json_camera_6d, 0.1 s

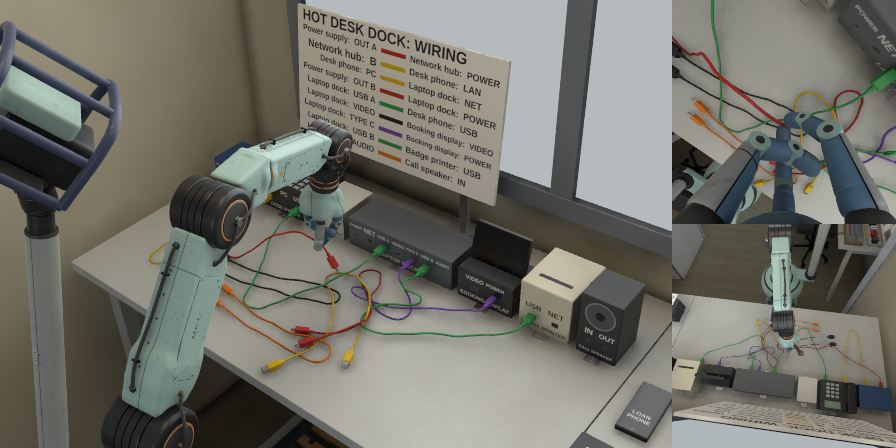R -37 36 1808, -8 76 65, 86 38 -34, 15, tips 0 29 102, 9 4 147, -8 4 146. Base. Camera 1179, -7 -81 -58
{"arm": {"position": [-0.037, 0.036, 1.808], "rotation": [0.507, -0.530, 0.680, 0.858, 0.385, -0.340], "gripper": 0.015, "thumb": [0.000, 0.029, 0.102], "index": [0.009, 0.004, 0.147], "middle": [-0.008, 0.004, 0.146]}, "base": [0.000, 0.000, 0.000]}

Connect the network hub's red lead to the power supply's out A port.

{"arm": {"position": [-0.037, 0.037, 1.810], "rotation": [0.472, -0.543, 0.695, 0.879, 0.347, -0.327], "gripper": 0.000, "thumb": [0.000, 0.029, 0.103], "index": [0.005, 0.003, 0.145], "middle": [-0.005, 0.003, 0.145]}, "base": [0.000, 0.000, 0.000]}
